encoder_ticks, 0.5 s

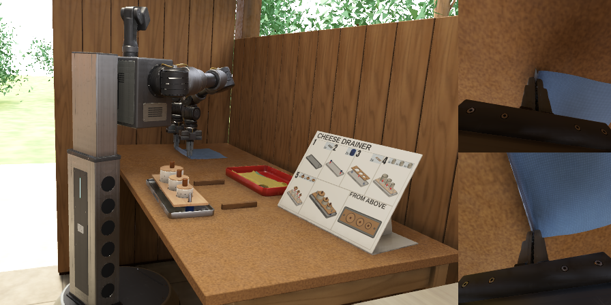R joints 94 -11 -115 87 -64 5 -56, 456 51 28, 0 0 -100, 90 -43 0, 2. L joints 98 28 -124 95 -59 4 40, 541 251 28, 0 0 -100, 90 -43 0, 2. Torso joints 714. Base. Camera -991 -1480 458, 74 65 -19, 67 -74 6
3118,1927,735,3038,1320,2105,1406,2,3162,2365,638,3125,1375,2098,2507,2,714,0,0,2048

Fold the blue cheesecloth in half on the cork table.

3164,1950,752,3022,1303,2159,1367,0,3198,2334,656,3074,1340,2159,2491,0,714,0,0,2048
